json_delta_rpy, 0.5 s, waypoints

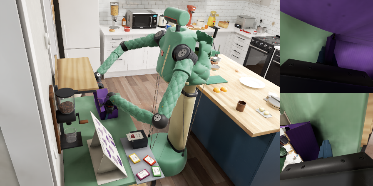R 679 -245 32, -3 71 -70, 3 -70 -71, 0. L 693 104 19, 25 1 -97, 1 -100 0, 10. Base. Camera 969 1634 1194, -30 -81 -51, -95 31 6

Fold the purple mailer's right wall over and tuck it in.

{"right": {"position": {"x": 0.0, "y": 13.0, "z": -2.1}, "rotation": {"roll": -0.1, "pitch": 0.0, "yaw": 0.0}}, "left": {"position": {"x": -0.4, "y": 0.4, "z": -5.7}, "rotation": {"roll": -0.1, "pitch": -0.8, "yaw": -0.3}, "grip": 0.08}}
